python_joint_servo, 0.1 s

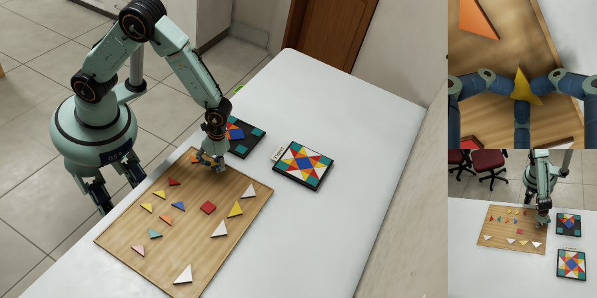R joints -24 21 113 -8 36 -15, 385 180 31, 0 -1 -100, 71 70 0, 18, tips 0 -18 132, 15 8 132, -15 8 132. Torso joints 175. Base. Camera 987 -475 1036, -45 53 -72, 70 71 8
arm.servo_j([-0.420, 0.373, 1.970, -0.140, 0.630, -0.255])
arm.gripper.move(0.018)
arm.move_thumb(0.000, -0.018, 0.132)
arm.move_index(0.015, 0.008, 0.132)
arm.move_middle(-0.015, 0.008, 0.132)
torso.move(0.175)
base.move(0.000, 0.000, 0.000)

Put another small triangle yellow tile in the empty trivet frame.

arm.servo_j([-0.496, 0.362, 1.960, -0.159, 0.665, -0.040])
arm.gripper.move(0.004)
arm.move_thumb(0.000, -0.013, 0.129)
arm.move_index(0.008, 0.004, 0.127)
arm.move_middle(-0.007, 0.004, 0.127)
